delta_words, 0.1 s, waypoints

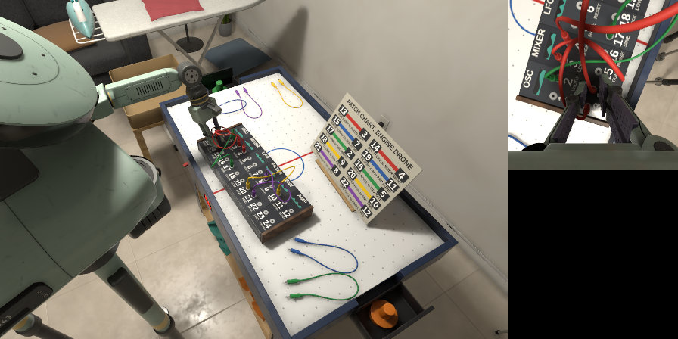R -130 814 787, 28 93 -25, -66 0 -75, 21. Base. Camera 1660, 0 78 63, 100 0 0

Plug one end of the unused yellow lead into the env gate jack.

R left 8 up 55 away 9 tipaway 0 B500500500
